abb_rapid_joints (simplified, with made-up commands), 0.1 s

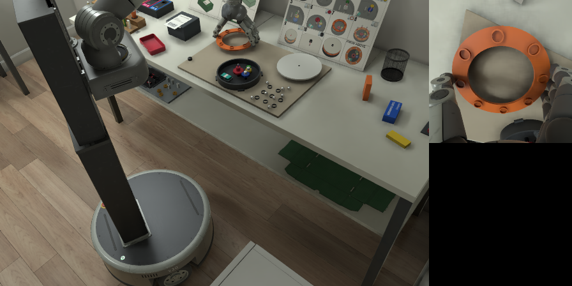R joints -17 63 13 73 -31 53 69, 663 287 881, 0 0 -100, 67 -74 0, 152, tips 0 -101 171, 30 99 173, 0 102 171, -30 98 173. Torso joints 880. Base. Camera -29 -1152 1847, 24 65 -72, 90 -43 -9
MoveAbsJ [-17.3,63.4,13.5,72.6,-30.8,53.3,69.0], v10, fine, tool0;
g_MoveTo 152.3;
Set_thumb [0.0,-101.4,170.8];
Set_index [30.3,98.6,173.5];
Set_middle [0.0,102.1,171.5];
Set_ring [-30.3,98.3,173.3];
Set_torso [880.4];
Set_base [0.0,0.0,0.0];

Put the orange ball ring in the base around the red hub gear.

MoveAbsJ [-14.7,57.5,14.2,79.2,-30.6,52.8,66.4], v300, fine, tool0;
Set_thumb [0.0,-93.9,174.4];
Set_index [30.3,94.2,175.2];
Set_middle [0.0,94.4,175.0];
Set_ring [-30.3,94.9,174.7];
